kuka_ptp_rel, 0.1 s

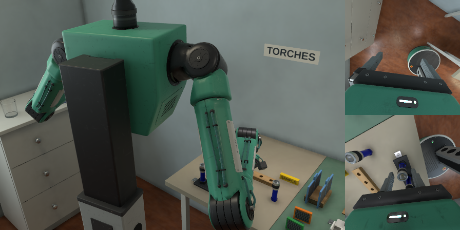R joints -37 23 6 132 22 -94 127, 229 -345 870, 0 0 -100, -90 44 0, 50. L joints 3 44 5 110 47 -110 10, 453 479 993, 0 0 -100, 0 -100 0, 110. Torso joints 816. Base. Camera -763 -580 1661, 79 42 -44, 45 -89 -4

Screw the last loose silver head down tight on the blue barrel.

R: PTP_REL {A1 -0.01, A2 0.01, A3 0.06, A4 0.30, A5 0.05, A6 -0.28, A7 0.07}
